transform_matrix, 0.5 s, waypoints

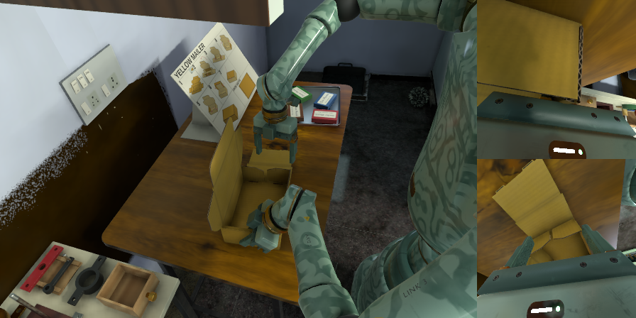R 491 -101 95, 0 14 -99, -98 18 3, 95. L 506 149 26, 62 8 -78, -12 99 0, 9. Base. Camera 295 527 730, 32 -64 -70, -93 -33 -13
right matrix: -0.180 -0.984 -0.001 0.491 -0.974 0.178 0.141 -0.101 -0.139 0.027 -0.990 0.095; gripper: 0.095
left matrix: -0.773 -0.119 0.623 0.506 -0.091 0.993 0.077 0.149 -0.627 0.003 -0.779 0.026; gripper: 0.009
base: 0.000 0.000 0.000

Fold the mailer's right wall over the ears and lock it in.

right matrix: -0.533 -0.845 0.034 0.493 -0.835 0.532 0.141 -0.136 -0.138 0.047 -0.989 0.093; gripper: 0.099
left matrix: -0.757 -0.116 0.643 0.509 -0.083 0.993 0.081 0.151 -0.648 0.008 -0.762 0.015; gripper: 0.000
base: 0.001 0.000 0.000
